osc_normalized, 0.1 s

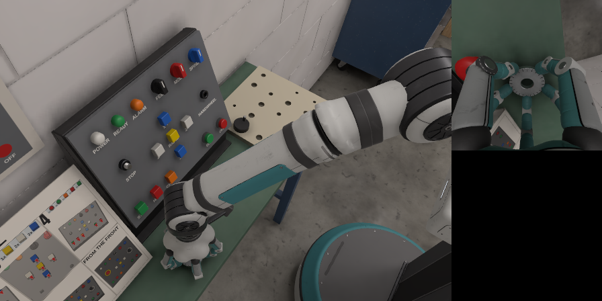R 540 469 0, 0 0 -100, -29 96 -1, 52, tips 0 -33 146, 32 -10 146, 20 27 146, -20 27 146, -32 -10 146. Base. Camera 341 665 831, 30 -47 -83, -82 -58 4

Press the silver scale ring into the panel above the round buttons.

[-0.021, -0.042, 0.108, -0.008, -0.057, -0.001, 0.54, 0.000, 0.000, 0.000, 0.000, 0.000, 0.000, 0.000, 0.000, 0.000, 0.000, 0.000, 0.000, 0.000, 0.000, 0.000, 0.000, 0.000, 0.000]
